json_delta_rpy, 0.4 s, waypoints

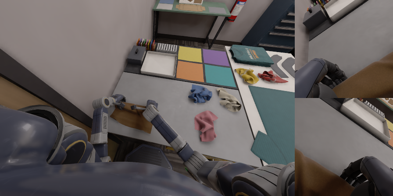R 420 77 777, 0 11 -99, 100 1 0, 51, tips 15 9 125, 21 75 126, 4 75 127, -13 73 122, -28 74 110. L 419 275 778, 0 -11 -99, -100 0 0, 50, tips 15 -11 125, 21 -76 126, 4 -76 127, -13 -70 122, -28 -71 109. Base. Head 12 58. Camera 100 15 1462, 52 11 -85, 21 -98 0

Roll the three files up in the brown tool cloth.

{"right": {"position": {"x": -1.2, "y": 0.2, "z": -0.2}, "grip": 0.37, "thumb": {"thumb_x": 1.1, "thumb_y": 15.9, "thumb_z": -2.1}, "index": {"index_x": -1.1, "index_y": -9.2, "index_z": -1.9}, "middle": {"middle_x": 0.0, "middle_y": -5.6, "middle_z": -2.7}, "ring": {"ring_x": 0.0, "ring_y": -4.1, "ring_z": -1.1}, "little": {"little_x": 0.0, "little_y": -3.6, "little_z": 0.0}}, "left": {"position": {"x": -0.6, "y": 0.2, "z": -1.0}, "rotation": {"roll": 0.0, "pitch": 0.1, "yaw": 0.0}, "grip": 0.36, "thumb": {"thumb_x": 1.0, "thumb_y": -15.1, "thumb_z": -2.2}, "index": {"index_x": -0.4, "index_y": 8.7, "index_z": -1.9}, "middle": {"middle_x": 0.0, "middle_y": 5.0, "middle_z": -2.3}, "ring": {"ring_x": 0.0, "ring_y": 0.5, "ring_z": 0.0}, "little": {"little_x": 0.1, "little_y": 0.4, "little_z": -0.1}}, "base": {"forward": 0.1, "left": 0.0, "turn_left": 0.0}, "head": {"pan": -0.1, "tilt": -0.1}}
